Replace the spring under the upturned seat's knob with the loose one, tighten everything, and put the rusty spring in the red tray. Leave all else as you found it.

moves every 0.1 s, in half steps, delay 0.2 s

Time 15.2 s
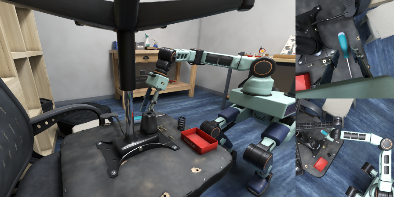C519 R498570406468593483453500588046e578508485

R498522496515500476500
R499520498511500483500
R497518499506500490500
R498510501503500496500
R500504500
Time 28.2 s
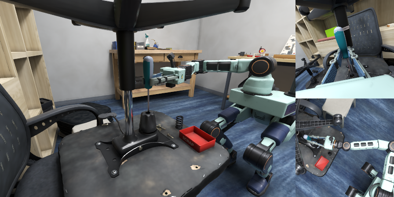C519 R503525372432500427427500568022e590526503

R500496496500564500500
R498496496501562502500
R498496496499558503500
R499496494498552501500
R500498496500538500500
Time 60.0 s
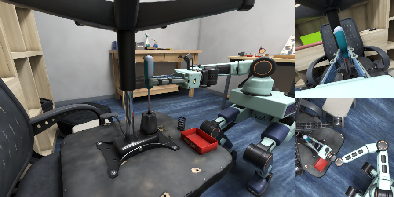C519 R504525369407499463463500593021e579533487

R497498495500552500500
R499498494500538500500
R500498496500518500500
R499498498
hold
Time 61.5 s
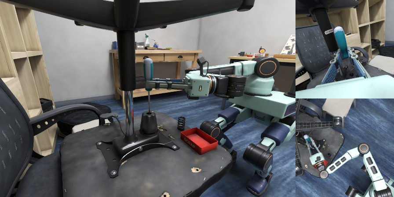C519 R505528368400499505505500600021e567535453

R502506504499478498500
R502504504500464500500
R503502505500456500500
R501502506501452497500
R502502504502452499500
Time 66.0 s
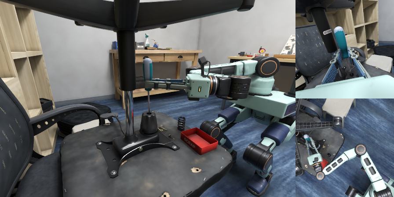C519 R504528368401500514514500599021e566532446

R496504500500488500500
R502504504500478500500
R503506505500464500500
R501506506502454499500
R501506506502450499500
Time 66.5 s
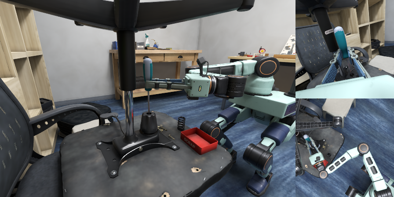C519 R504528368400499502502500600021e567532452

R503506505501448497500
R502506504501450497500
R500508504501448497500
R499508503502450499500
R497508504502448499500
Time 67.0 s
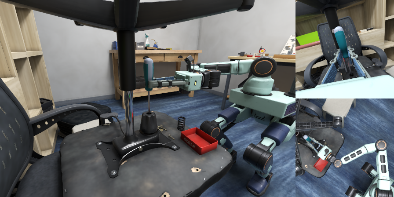C519 R504527369410499457457500590021e577531484

R496508502501448497500
R497508504501450497500
R496510502504452498500
R496510500504452500500
R494510501504452500500
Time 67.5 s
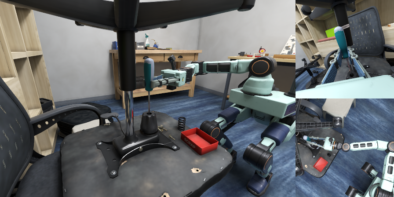C519 R503527370440498420420500560021e589529502

R495510503504454500500
R495510503503454501500
R494506501503454501500
R496504500503460501500
R497504499503468501500
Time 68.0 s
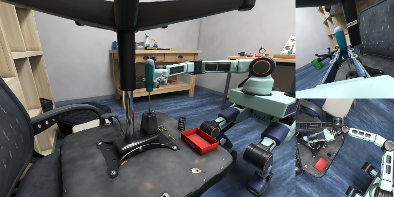C519 R502528370479499402402501521021e584527496

R497498499501482502500
R499492498501496502500
R502490499498518501500
R503490501496536502500e543516568
R505496502496548500500
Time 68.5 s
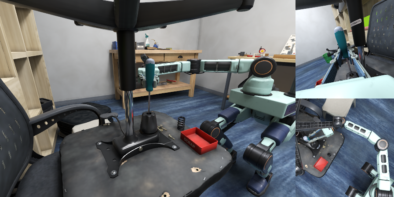C519 R502527370500500400400500500021e577524485

R507496501496556500500
R510496502496562502500
R510498502497566504500
R506498499497564504500
R504498498498562501500
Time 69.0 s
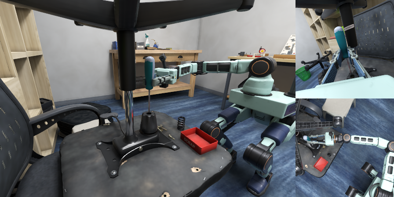C519 R503526370451497413413500549021e589528502

R503496496500562500500e454514438
R500496496500562500500
R497496495499562498500
R496496493499564498500
R496496493501560497500
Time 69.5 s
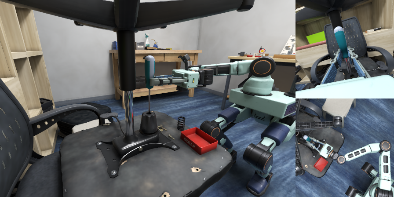C519 R505525370411497455455500589021e582534491

R496498493501550497500
R497496495499538498500
R497496499499520498500
hold
R499500498
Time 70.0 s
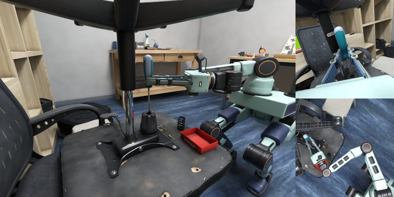C519 R504525368400500498498500600021e568535458

hold
R500506500501498502500
R502516504500496500500
R501518502
R494510501
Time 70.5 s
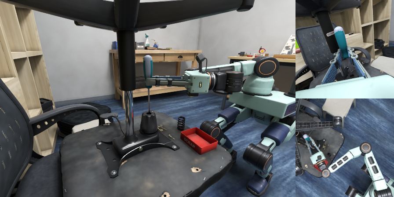C519 R504526368400500499499500600021e568535457

hold
R502502499
hold
R501500497
R496500497502494499500
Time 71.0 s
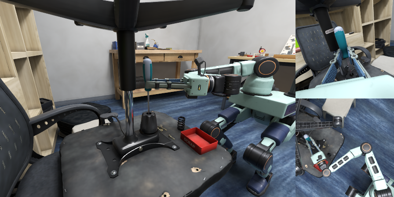C519 R504528369400499498498500600021e568536458

R498500501500484500500
R501500506498474501500
R503502505501462502500
R502504504503456501500
R502506504504454498500
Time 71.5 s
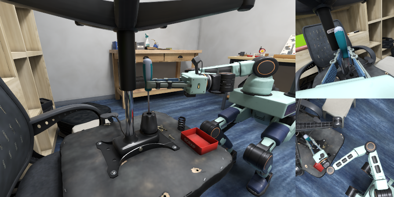C519 R504528369402500483483501598021e570537466

R503504505504452498500
R501504506502452499500
R500504504502452499500
R497504504504452498500
R496506502504452498500
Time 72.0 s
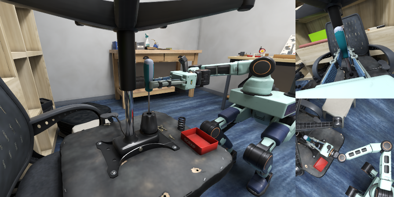C519 R504528370418499442442500582021e583535493

R495506503501452497500
R494506501501452497500
R494506501502452499500
R494506501502452499500
R494506501502454499500
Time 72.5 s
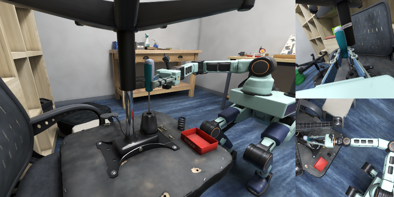C519 R503528370452499412412500548021e590528503

R496506500502456499500
R496506500502462499500e465498451
R496504500502474499500
R497498499
R498492496503506501500
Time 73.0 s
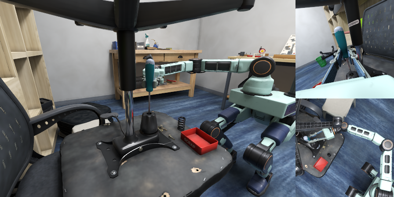C519 R502528371490499400400500510021e582524493

R500490496501524502500
R503492496498542501500
R504496498498554501500
R504496498500558500500
R504498498500560500500
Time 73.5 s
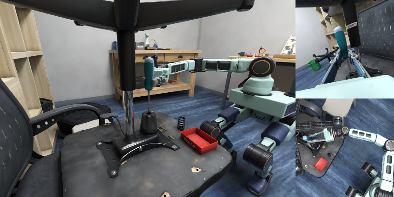C519 R502526370470500405405500530021e585523497

R504498498500562500500
R502496499498562501500e474522468
R501496497498562501500
R501496497498564501500
R501496497500566500500
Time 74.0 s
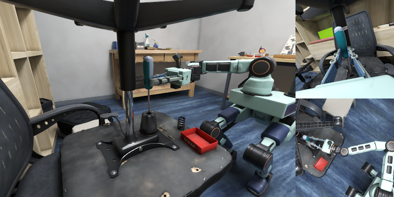C519 R503525370422500437437500578021e587527499

R500498496501566502500
R498498496499562503500
R497498495498556501500
R499498494500548500500
R502498495500530500500
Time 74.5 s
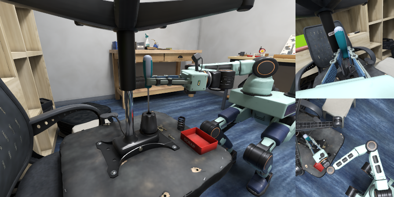C519 R504525369400500490490500600021e570530467

hold
hold
hold
R501510502500498500500
R504520503500496500500
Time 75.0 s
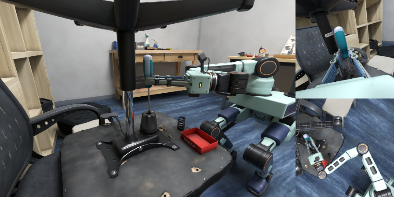C519 R504525368400500508508500600021e566530450

R498516501
R493504499
R499502498
R505502497
R501502497
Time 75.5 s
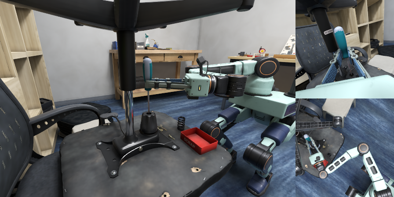C519 R504528369400500507507500600021e567531452

R492502497500498500500
R496504500500488500500
R500506504500478500500
R501506506500466500500
R502506504502456499500
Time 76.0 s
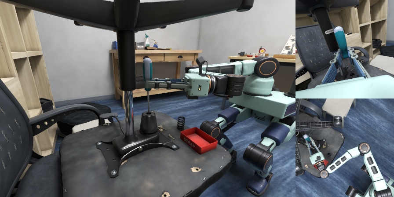C519 R504528368400500501501500600021e567531454

R502506504502452499500
R502508504502452499500
R500508504501450497500
R500508504503450496500
R500508504503450496500
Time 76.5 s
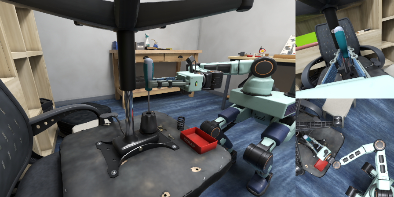C519 R504527369408499461461500592021e575530481

R497510504501452497500
R496510502501450497500
R496510502502452499500
R495510503502452499500
R495510503503452496500
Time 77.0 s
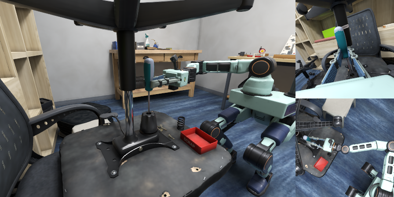C519 R503527370435499424424500565021e588528501

R495510503504452498500
R495510503502454499500
R494510501502454499500
R494510501504454498500
R496510500504458498500
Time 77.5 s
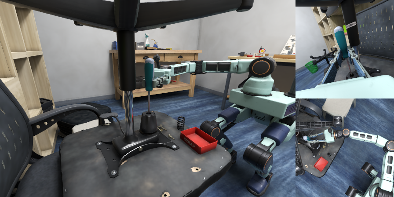C519 R502527371474499403403500526021e587527499

R497510499503468501500
R499504498503482501500
R498498501502498499500
R500494500500518500500
R503492501498536501500e543512568
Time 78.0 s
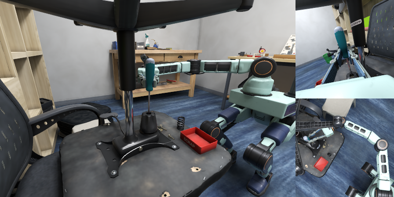C519 R502527371503500400400500497021e577525485

R505494502496548502500
R506496503496556502500
R510498502496562502500
R509498500496564502500
R508498498496564502500
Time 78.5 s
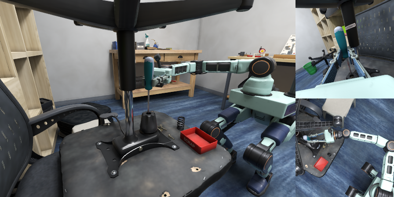C519 R502526371468498405405500532021e587527500

R505496497498562501500
R503496496500562500500e454508443
R500496496500562500500
R499496494500564500500
R496496493501564497500
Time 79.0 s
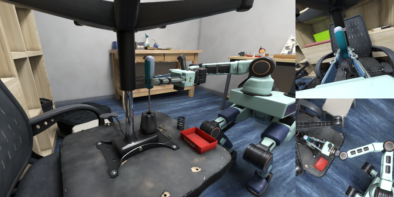C519 R505525370417497445445500583021e585532497

R496496493501558497500
R496496493499552498500
R497498495499538498500
R498498496499518498500
R497496499500506500500
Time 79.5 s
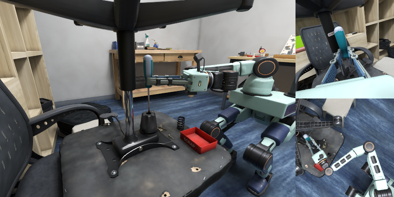C519 R504525369400500494494500600021e569533463

hold
R499500498
hold
hold
R496506497500506500500
R494514497500512500500
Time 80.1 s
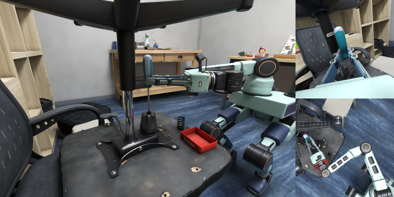C519 R504525369400500499499500600021e568533457

R495516496500510500500
R499510498
hold
R500502500500500500500
R500502500
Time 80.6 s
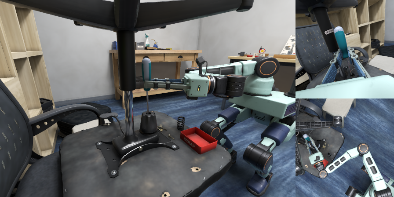C519 R503528368400500506506500600021e567534452

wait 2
R504502503
R507504505
R502504504
R494504501
R497504499
R504500500
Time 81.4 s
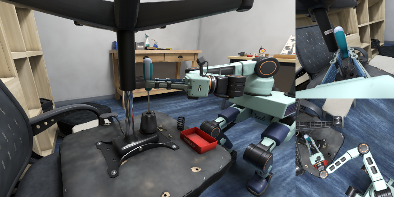C519 R504528369400499505505500600021e567534453

R503500496
R496500497
R496502500
R499502503
R501502502
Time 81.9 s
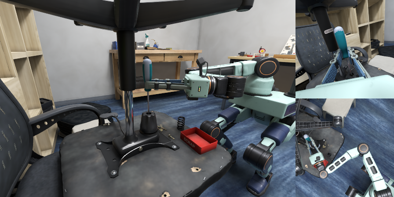C519 R504528368400500506506499600021e567534452

hold
hold
R500504500500490500500
R498504501500478500500
R499504503500466500500
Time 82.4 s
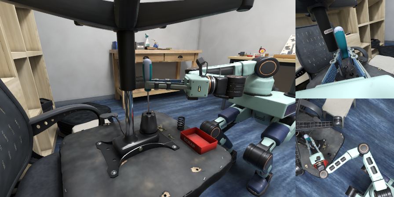C519 R504528369400500505505500600021e567534453

R502504504502456499500
R502504504502452499500
R502506504502452499500
R502506504502450499500
R500506504502450499500
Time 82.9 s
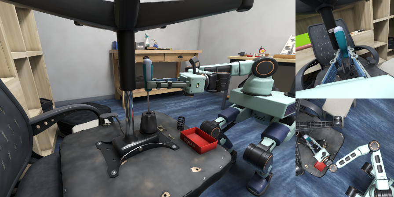C519 R504528369404500474474500596021e573534476

R500506504501452497500
R497508504501450497500
R496508502501450497500
R496508500502452499500
R496508500502452499500
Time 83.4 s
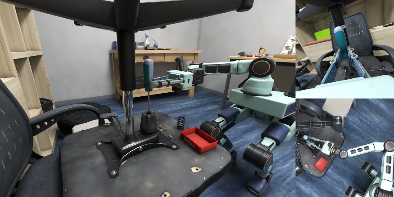C519 R504528370425499434434500575021e587531499

R493508499502452499500
R493510499502452499500
R495510498500454500500
R496510500500460500500
R497508499501470502500
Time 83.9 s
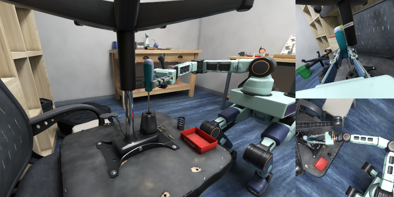C519 R502527371462500407407500538021e588525501

R499502498501482502500
R498496496501498502500
R499494498501518502500
R502492499498536501500
R502492499496548502500
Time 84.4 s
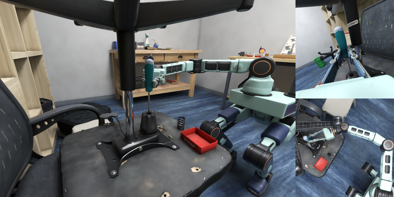C519 R502527371484500401401500516021e583524494

R506494499498556501500
R506496499498560501500
R504498498499562503500e490524485
R501498497499562503500
R501496497498562501500
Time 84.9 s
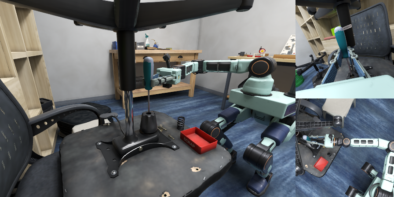C519 R503526370441499419419500559021e590527503

R501496497500564500500
R500498496500566500500
R499496494498566501500
R499496494498564501500
R497498495500560500500
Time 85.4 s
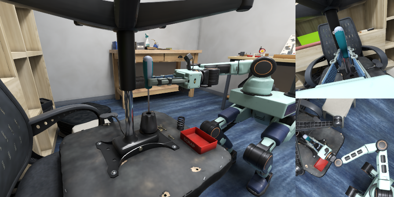C519 R504526370406499466466500594021e576532482

R497498495499552498500
R499498494500538500500
R501498497500518500500
hold
hold
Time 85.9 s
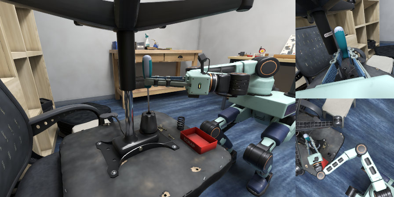C519 R504525368401500515515500599021e566532446

hold
R500510500500498500500
R501518502500496500500
R497514504
R494504501
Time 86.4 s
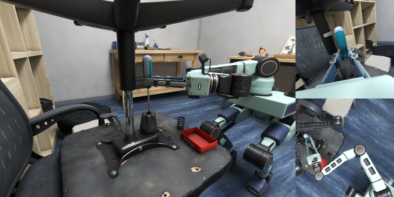C519 R504526368401500516516500599021e566532445

R499504498
R504504495
R501500497
R495500498500496500500
R496500500500488500500
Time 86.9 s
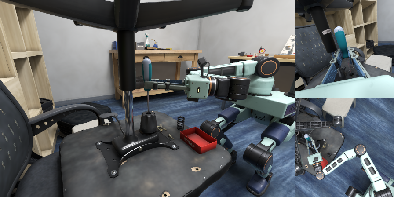C519 R504528368401499515515500599021e566533446

R501502502500476500500
R502502504499464503500
R503504505501454502500
R503504505502452499500
R503504505502450499500
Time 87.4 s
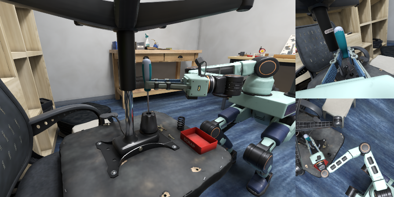C519 R504528369400500498498500600021e568534458

R502504504502450499500
R500506504501448497500
R497506504501448497500
R497506504501450497500
R496506502502450499500
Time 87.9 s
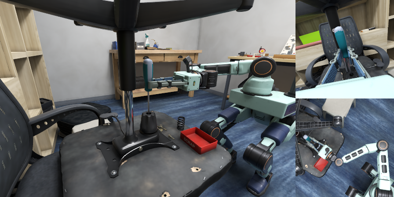C519 R504528370412499453453500588021e580532490

R494508501502450499500
R494508501502448499500
R491508500502450499500
R491508500501450497500
R493508499502452499500
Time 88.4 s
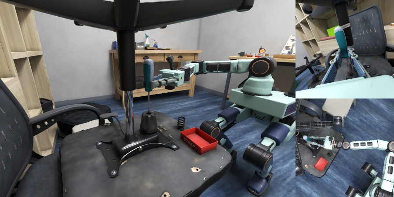C519 R503528370443499418418499557021e590528503

R493508499501452502500
R493508499500452500500
R493508499500458500500
R495506498501468502500e462502436
R496502497501482502500
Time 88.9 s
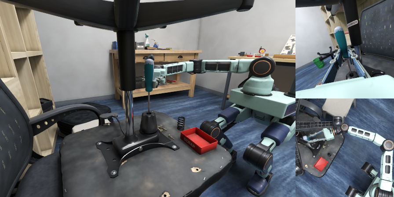C519 R502527371488500401401501512021e581525492

R496496497501498502500
R499492498499520503500
R501490502496536502500
R502494504496548502500
R504498500498556501500
